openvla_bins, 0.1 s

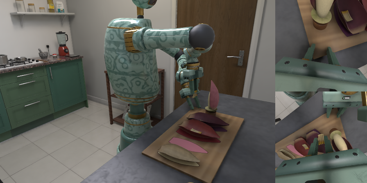R 305 -3 1035, 12 96 23, 81 -23 54, 21. L 346 92 1149, 29 91 -31, -91 17 -38, 40. Base. Camera 512, -4 -94 -34

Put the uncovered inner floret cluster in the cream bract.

127 130 120 129 141 133 45 128 128 128 128 128 128 92 128 128 128
